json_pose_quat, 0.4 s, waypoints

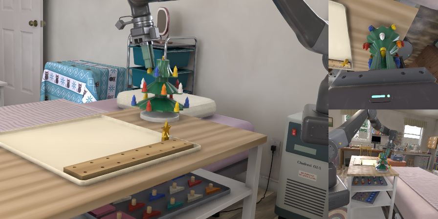R 671 186 974, -24 2 -97, -8 -100 0, 14. Base. Camera 192 1570 1158, 28 -93 -22, -95 -30 6
{"arm": {"position": [0.671, 0.186, 0.974], "rotation": [0.005, -0.992, 0.040, 0.123], "gripper": 0.014}, "base": [0.000, 0.000, 0.000]}

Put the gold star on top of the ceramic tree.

{"arm": {"position": [0.673, 0.187, 0.982], "rotation": [0.005, -0.992, 0.040, 0.124], "gripper": 0.022}}
